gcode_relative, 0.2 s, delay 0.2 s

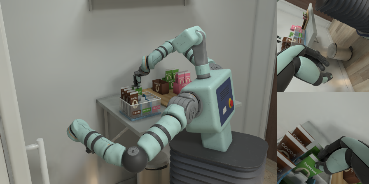R 511 -130 165, 7 -4 -100, 85 -51 7, 0, tips 13 33 104, 20 45 105, 6 45 105. L 433 376 21, 33 -16 -93, 23 97 -8, 13, tips 12 -27 104, 21 -53 105, 5 -52 105. Base. Camera -340 1252 701, 49 -80 -33, -86 -51 -2

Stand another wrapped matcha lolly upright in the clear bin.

T1 G91 G1 X0.0 Y0.0 Z0.0 A0.0 B0.0 C0.0 S6.1
T1 M100 (thumb) -0.2 -2.1 0.2
T1 M100 (index) 0.1 2.2 0.1
T1 M100 (middle) 0.1 3.1 0.2
T2 G91 G1 X0.0 Y0.0 Z0.0 A0.0 B0.0 C0.0 S13.9
